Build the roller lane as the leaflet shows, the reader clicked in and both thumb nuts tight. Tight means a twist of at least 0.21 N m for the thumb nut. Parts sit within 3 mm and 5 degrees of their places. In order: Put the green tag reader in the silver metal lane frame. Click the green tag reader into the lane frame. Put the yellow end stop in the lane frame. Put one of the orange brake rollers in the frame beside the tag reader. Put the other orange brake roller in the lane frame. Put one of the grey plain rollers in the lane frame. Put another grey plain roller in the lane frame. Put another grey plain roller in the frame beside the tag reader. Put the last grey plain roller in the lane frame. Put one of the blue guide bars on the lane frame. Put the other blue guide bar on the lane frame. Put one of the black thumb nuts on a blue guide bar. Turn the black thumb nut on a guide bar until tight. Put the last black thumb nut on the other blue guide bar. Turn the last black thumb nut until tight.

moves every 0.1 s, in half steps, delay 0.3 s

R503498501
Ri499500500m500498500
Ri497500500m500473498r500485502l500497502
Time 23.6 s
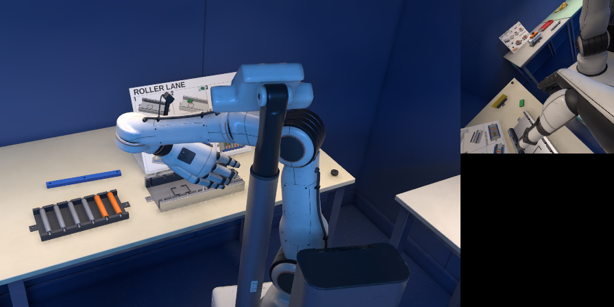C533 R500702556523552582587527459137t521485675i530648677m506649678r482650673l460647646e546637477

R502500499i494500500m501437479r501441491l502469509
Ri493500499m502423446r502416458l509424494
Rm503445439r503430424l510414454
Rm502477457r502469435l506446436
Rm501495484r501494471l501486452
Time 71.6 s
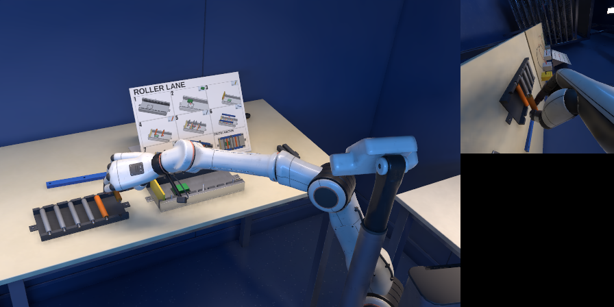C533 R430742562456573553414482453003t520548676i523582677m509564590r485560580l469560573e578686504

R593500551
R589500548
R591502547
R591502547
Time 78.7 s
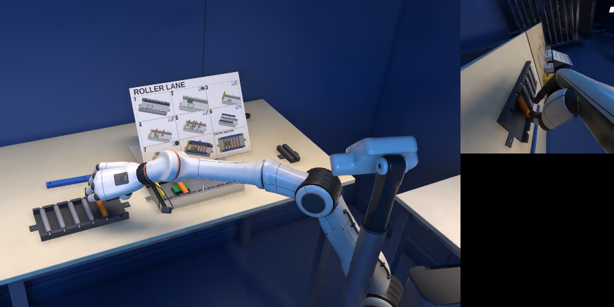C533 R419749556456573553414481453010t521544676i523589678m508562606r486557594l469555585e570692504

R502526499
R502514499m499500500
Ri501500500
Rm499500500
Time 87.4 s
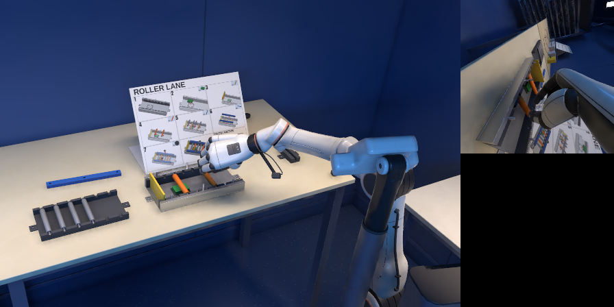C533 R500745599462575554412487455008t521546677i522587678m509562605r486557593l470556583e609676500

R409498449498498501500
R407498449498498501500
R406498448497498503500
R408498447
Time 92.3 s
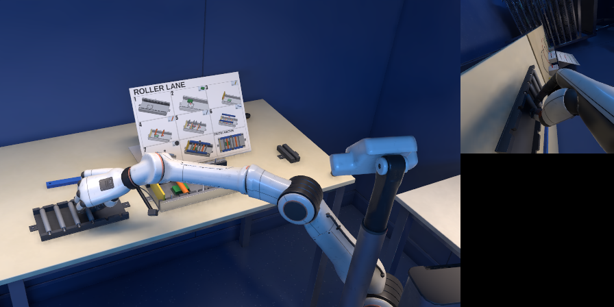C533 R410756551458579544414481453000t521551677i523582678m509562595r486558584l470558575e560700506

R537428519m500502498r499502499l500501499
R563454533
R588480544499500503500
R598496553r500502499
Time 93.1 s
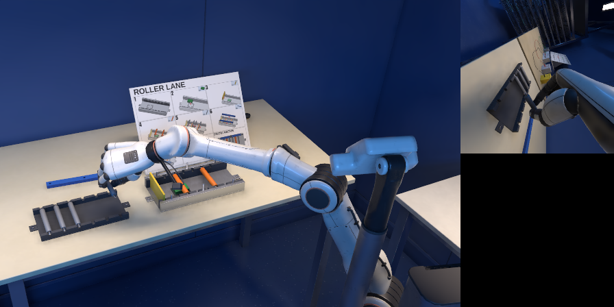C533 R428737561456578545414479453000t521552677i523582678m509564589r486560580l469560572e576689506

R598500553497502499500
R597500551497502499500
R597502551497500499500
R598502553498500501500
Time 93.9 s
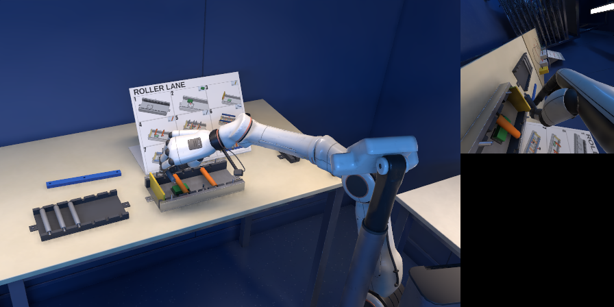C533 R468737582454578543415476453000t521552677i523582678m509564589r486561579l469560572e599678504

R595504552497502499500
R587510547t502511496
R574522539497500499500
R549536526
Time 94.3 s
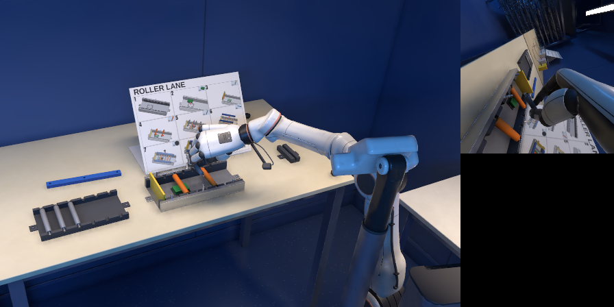C533 R492737595453577542416474453000t521552677i523582678m509564589r486561579l469560572e606677504

R525544513
R508530503
R504510500
hold
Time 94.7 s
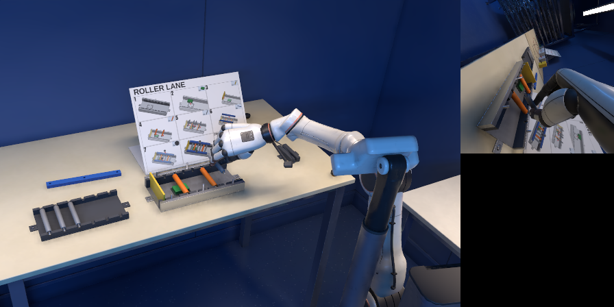C533 R507742604452577541416472454000t521551676i523582678m509564589r486561579l469560572e609677506

hold
R504506498
R504516500
R504518500
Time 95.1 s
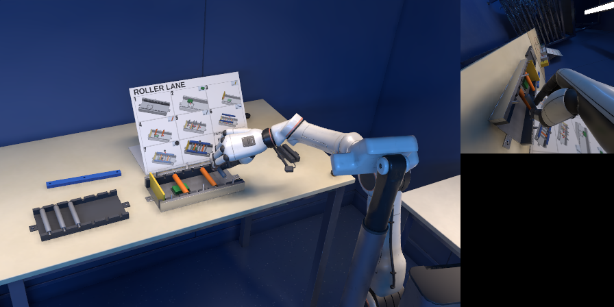C533 R508746604453578541415473454000t521552676i523582678m509564589r486561579l469560572e609678507

R502514499
R502510499
R502510499
R504508498
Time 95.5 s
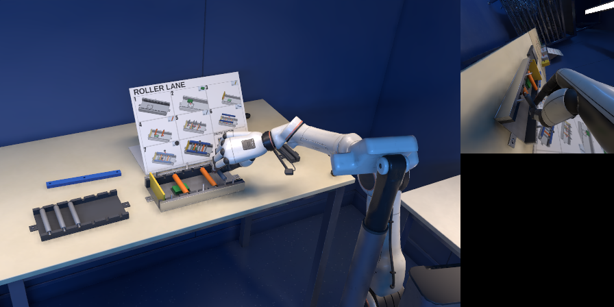C533 R508749604453578541415473454000t521552676i523582678m509564589r486561579l469560572e609678508

R503506497
R501506497
R502508499
hold
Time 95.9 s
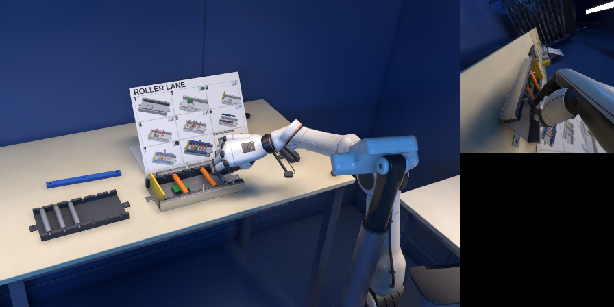C533 R508752604453578541415473454000t521552676i523582678m509564589r486561579l469560572e608678508

hold
hold
Rt501505499i500495498
Rt500499500i500499500
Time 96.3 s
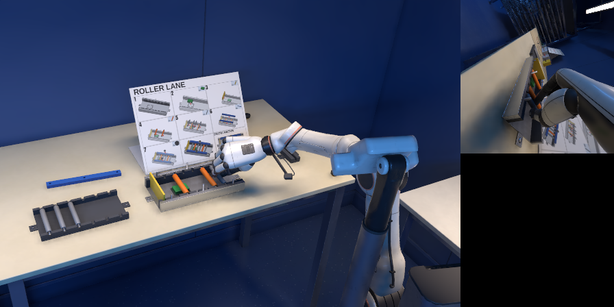C533 R508753604453578541415473454000t521552676i523582678m509564589r486561579l469560572e608678509

Ri500501500
Rt500499500i500502500
Rt500498500i500502500
R501498497t500497500i500503500
Rm500500503r500499502l500499502
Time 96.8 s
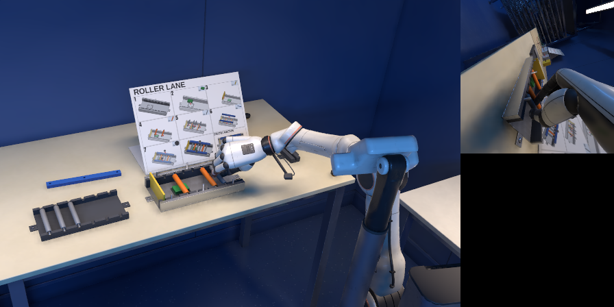C533 R508753604453578541415473454003t521550676i523583679m509564589r486561579l469560572e608678509

Rt500498500i499502500m500498509r501495505l501496504
Ri499502500
Rm500498505r500498504l501498503
R502498499i499502500m500500502l501500502
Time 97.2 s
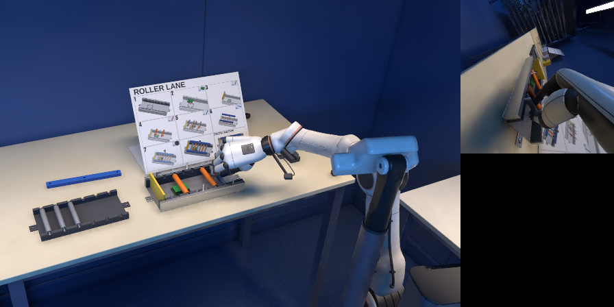C533 R508753604453578541415473454007t521547676i523585678m509564590r486561580l469559572e608678509

Rr499501502
R502496499i499502500r500501502l500500502
Rr500501502
R502494499l500501501
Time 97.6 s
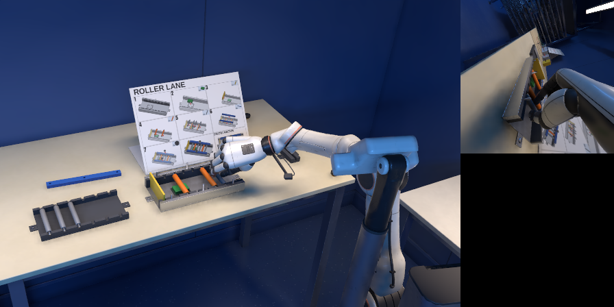C533 R508753604453578541415473454006t521547676i522586678m509562598r486557585l469556577e608678509

R502492499
R502490499i500499500m500500501r500500501l501500502
R502488499m499500503r500500503
R501472497m499499505r500499504l501499504
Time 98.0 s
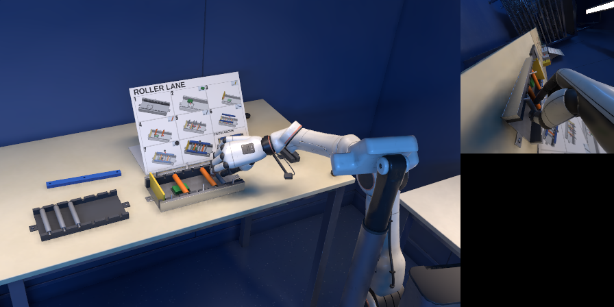C533 R508753604453578541415473454008t521547676i522588678m509562599r486558587l469556579e608678509

R501446497
R490432491503500501500t500499500m500500503r500500503
R469436479m500500502r500500502l500500502
R443452466502500499500i501500500m499500502
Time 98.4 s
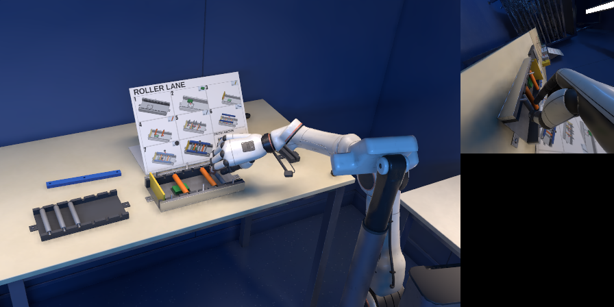C533 R508750604453578541415473454007t521546676i522587678m509562602r486558590l470556581e608678508

R423478456504500498500m499500501
R414494451
R412498450505502502500
R411498448
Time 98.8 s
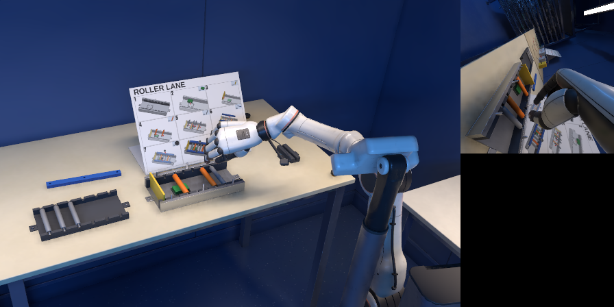C533 R501737600453578542415474454008t521546676i522587678m509561605r486557593l470555584e608677504

R410498446503500503500
R411498448505500502500
R411498448
R411498448
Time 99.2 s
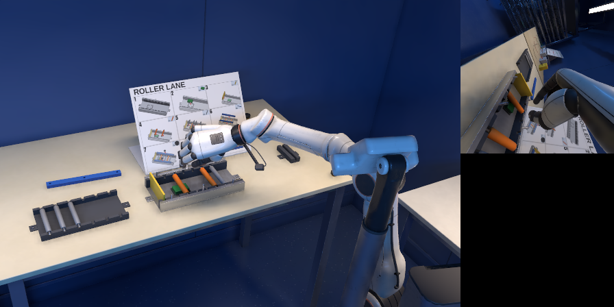C533 R484736591454577544415476454008t521546676i523587678m508561605r486557593l470556584e604677503

R411498448503500503500
R410498446505500502500
R411498448505500502500
R409498449505500502500m499500500
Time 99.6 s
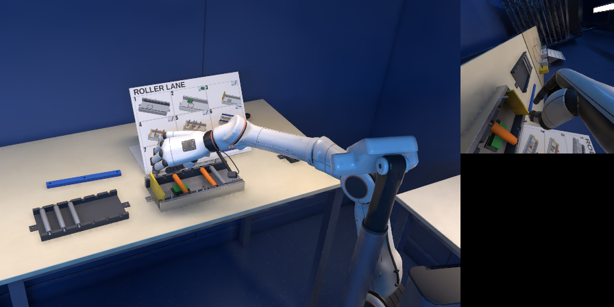C533 R461736579455576546414477454008t521546676i523587678m508562605r486557593l470556584e596679504

R411498448
R410498446503498503500
R409498449505498502500m499500500
R409500449505500502500i501500500
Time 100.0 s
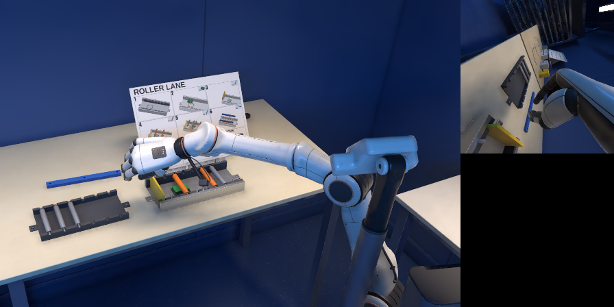C533 R441736568456575549414479454008t521546676i523587678m508562605r486557593l470556584e586683504

R411500448m499500500
R414502449503500503500m499500500
R420508455i501501500m499500500
R435522463503500503500i500501500m499500500
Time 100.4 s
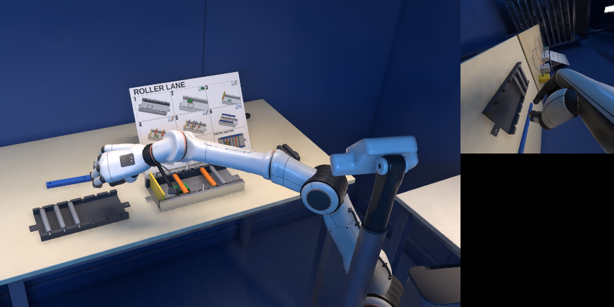C533 R423736559456575550414481453008t521546676i523587678m507562605r486557593l470556584e572691504

R460538479i500501500m499500500
R482548488m499500500
R497552497502498504500i500501500
R500540500m499500500
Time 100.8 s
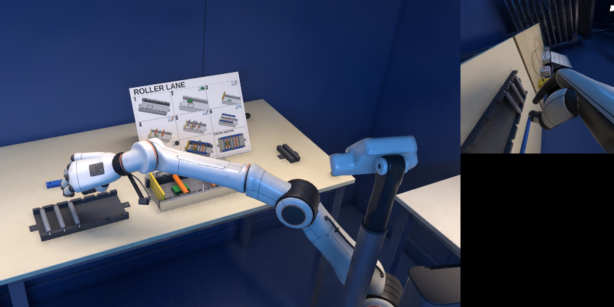C533 R404738548457574552413482454008t521546676i525586678m506562606r486557593l470556585e557702503

R502516499i501501500m498500500
hold
hold
Ri500502500m498499499
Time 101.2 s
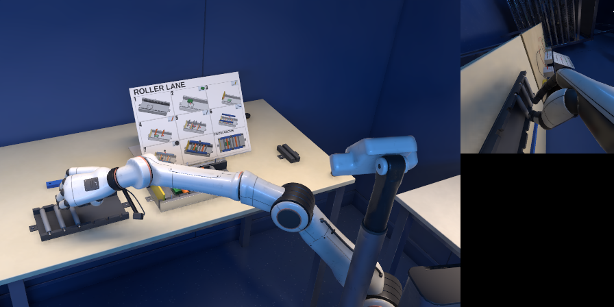C533 R401749546456573552414481453007t521546676i526586678m505562606r486557593l470556585e556704503

R501508502i501502500
R501520502i501502501
R501530502i501502501m498500499
R500530500m498500500
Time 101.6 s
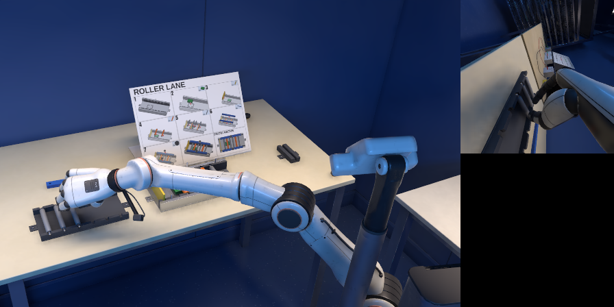C533 R401749546455573552414481453007t521546676i527585677m504562606r486557593l470556585e556704503

R502520499i501501500m498500500
R504508498m498500500
hold
hold
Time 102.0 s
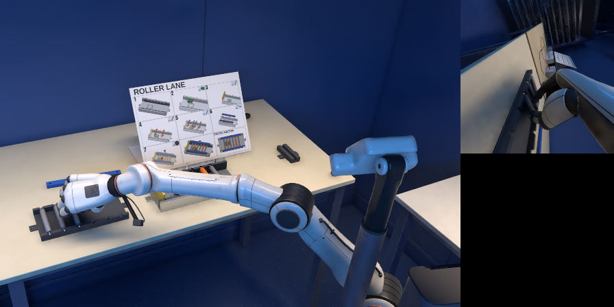C533 R400755547456573552414481453007t521546676i529586678m502562606r486557593l470556585e555705503

Rt501502500i500501500m499500499
Rt501504500i500499500r500499500
Rt501504500r499499500
Rt500504500
Rt500499500i500499500
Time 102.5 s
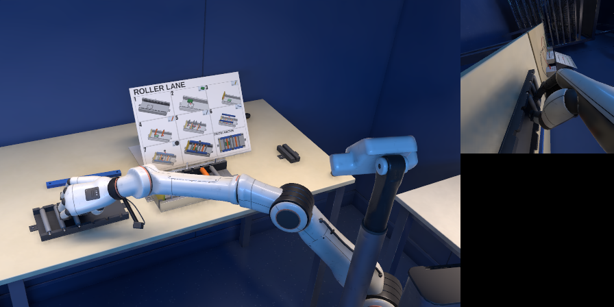C533 R400756546455573552414481453006t521547676i530585678m501562606r486558594l470556585e555704503

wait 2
Ri498499500m501500500
Ri496499500m503500500
Rm503500500
Ri496498500m503500500
Rm502500500
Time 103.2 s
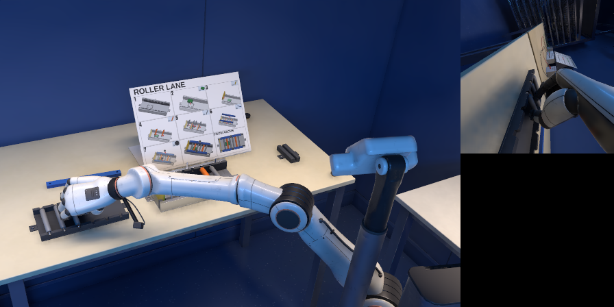C533 R400756546455573552414481453004t521548676i530583678m502562605r485557594l469556585e555704503

Ri498498500m502500500
Rt500501500i498501500
Rt501505499i499497499m501500499r501500499l501500499
Rt501507498i500496498m501500495r501500496l501501496
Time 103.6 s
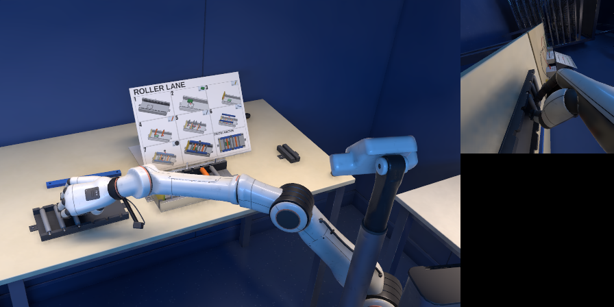C533 R400756546455573552414481453003t521548676i526582678m506561605r485557594l469556585e555704503

Rt501505499i500497499
Rt500504499i499497499m501500495r500500496l501501496
Ri499496499m501500496r500500496l500501497
Rm501500496r500500496l500501497
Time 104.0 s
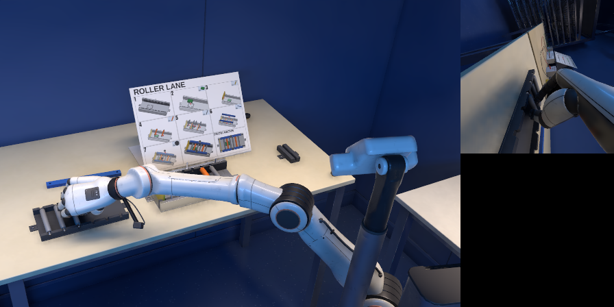C533 R400756546455573552414481453001t521549676i524582678m507562602r486557591l470556582e555704503

Rt501505499m501500496r500501496l500501497
R502496499i500496499m501500496l500501497
R502490499m500501496r500501497l500501497
R502482499t501506499i501495499m500501497r499501497
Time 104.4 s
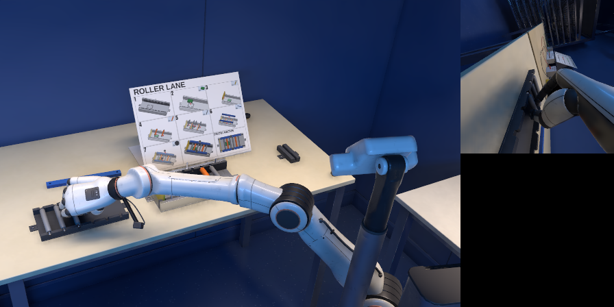C533 R400756546455573552414481453001t521549676i523581678m509562597r486557586l470557578e555704503

R502458499t501507498m500501497r499502498
R504434500t500507498i501494498r499502498l500500499
R516422506t500508498i500492498m500501498r500502498l500501498
R531428515501500497500m500500498r500502498
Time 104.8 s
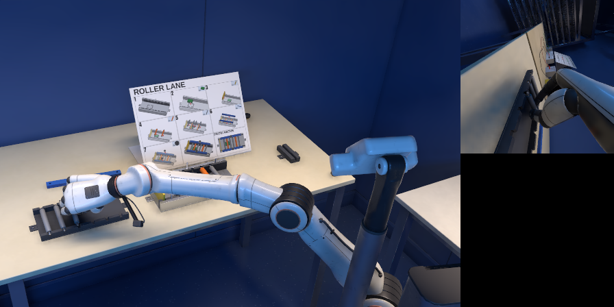C533 R400755546455573552414481453002t521549676i523581678m509563593r486558583l469558575e555704503

R557452529t501508498i501491497m500500498
R580476541501500497500t502509498r500501499
R591494547503500497500t502510497
R595498550502502495500t502511497i502490497
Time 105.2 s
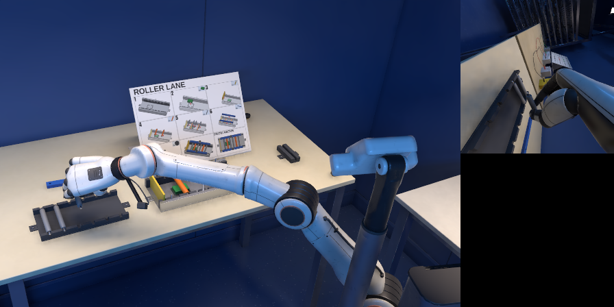C533 R403740548456573553414482453002t520550676i523581678m509564590r486560580l469559573e558702503

R595500550t501511497
R594500548499500494500
R594502548501500493500
R592500549501500493500
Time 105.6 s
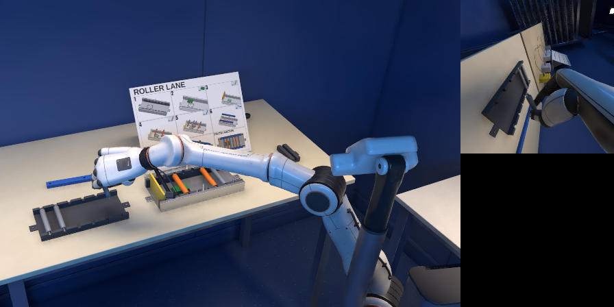C533 R424737559457572554413484453001t520550676i523581678m509564589r486561580l469560573e573690503

R594500548501500493500
R592500549501502493500
R595502550501502493500
R595502550
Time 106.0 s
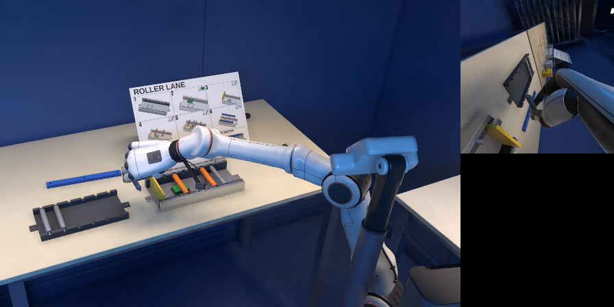C533 R442737569459573555413487452001t520550676i523581678m509564589r486561580l469560573e586683503

R595500550501500493500
R594500548
R595502550501502493500
R592504549501502493500
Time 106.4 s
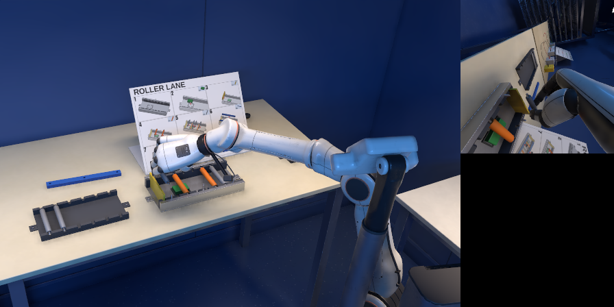C533 R465737581461573556413490452001t520550676i523581678m509564589r486561580l469560573e597679501

R581512543
R566522534500502496500
R542536521
R523542512
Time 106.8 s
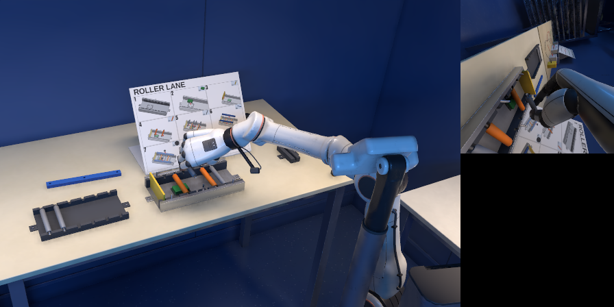C533 R482737590463573557413493452001t520550676i523581678m509564589r486561580l469560573e605676499

R511530504
R504508500501502497500
hold
hold
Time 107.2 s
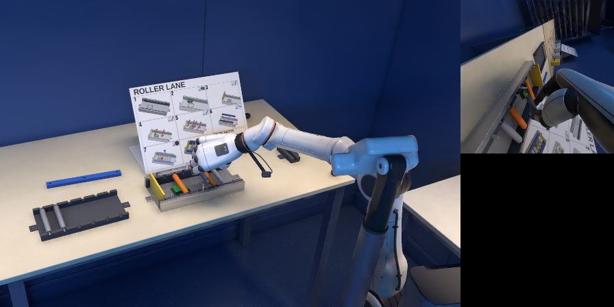C533 R492746596464574557412495452001t520550676i523581678m509564589r486561580l469560573e607676500

R503506497499502498500
R501514497497504499500
R501516497
R502514499
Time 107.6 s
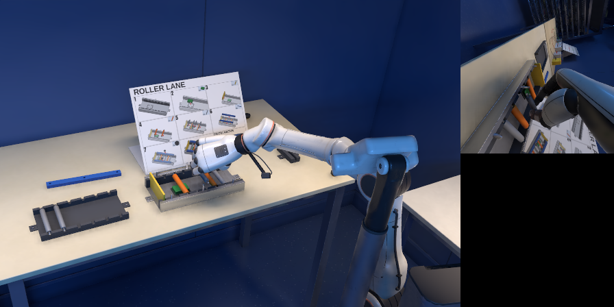C533 R493746596466574558412496453001t520550676i523581678m509564589r486561580l469560573e607676500

R502510499
R502510499
R504508498
R504508498
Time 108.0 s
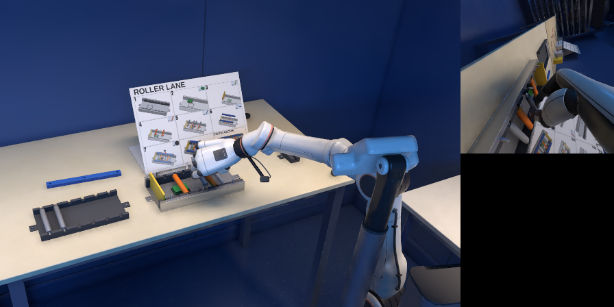C533 R493750596467575558411496455001t520550676i523581678m509564589r486561580l469560573e606676500

R502504499
hold
Rt502507498i500493497
Rt502504499i500496498m500500501
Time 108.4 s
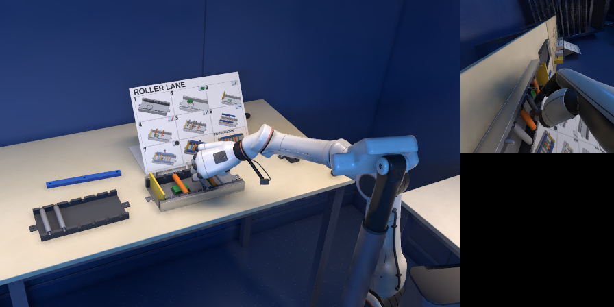C533 R493752595467575558411496455001t519550676i523581678m509564589r486561580l469560573e606676501

Rm500500502r500499501l501499501
Rm500499503r500499502l501499502
Rt501503499i501496499m500500501
Rt500501500i500499500m500500499r500501499l500501500
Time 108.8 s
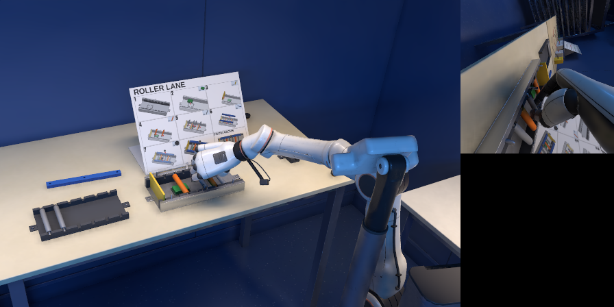C533 R493752595467575558411496455001t519550676i523581678m510564590r486561580l469560573e606676501

Rt500499500i500501500l500501499
Rt500498500
Rt500497500i500501500l500500499
Rt500496500i499502500
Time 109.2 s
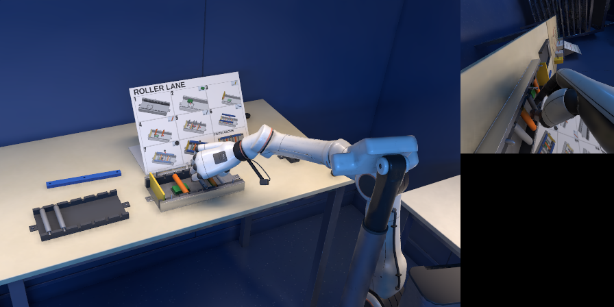C533 R492752595467575558411496455002t519550676i523583678m510563591r486561581l469559574e606676501

hold
Rt500495501
hold
Rt500495501
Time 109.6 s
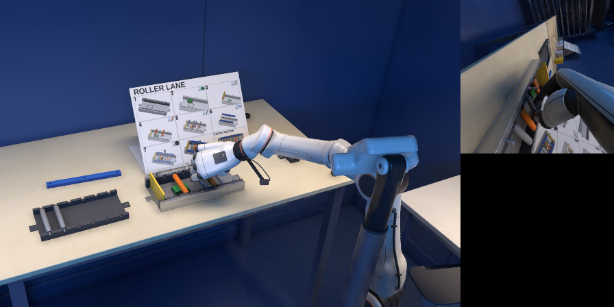C533 R492752595467575558411496455004t519549676i522585678m510563590r486561580l468560573e606676501

Rt501494501
R503496501
hold
R504494500t501494502
